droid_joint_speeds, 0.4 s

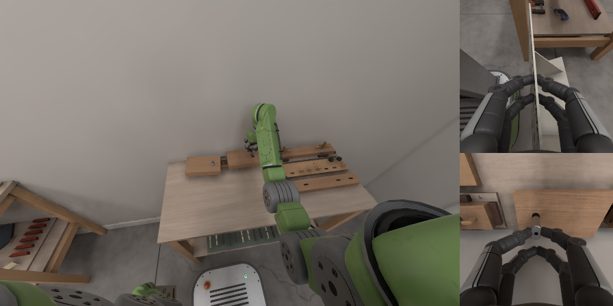R joints 4 18 43 58 131 134 37, 641 -231 964, 24 0 -97, 1 100 0, 9, tips 19 -13 146, 18 13 146, -18 5 145, -18 -4 145. L joints 66 -7 -4 51 112 80 26, -34 345 522, -70 3 -71, 6 100 -2, 0, tips 19 3 145, 18 -9 145, -18 -9 145, -18 4 145. Torso joints 710. Base. Camera 109 -14 1554, 65 -11 -75, -17 -98 0

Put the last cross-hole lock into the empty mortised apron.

[0.02, -0.05, -0.04, 0.07, 0.11, -0.09, -0.01, 1.00, 0.000, 0.000, 0.000, 0.000, 0.000, 0.000, 0.000, 0.000, 0.000, 0.000, 0.000, 0.000, 0.00, 0.00, 0.00, 0.00, 0.00, 0.00, 0.00, 1.00, 0.000, 0.000, 0.000, 0.000, 0.000, 0.000, 0.000, 0.000, 0.000, 0.000, 0.000, 0.000, 0.000, 0.000, 0.000, 0.000]
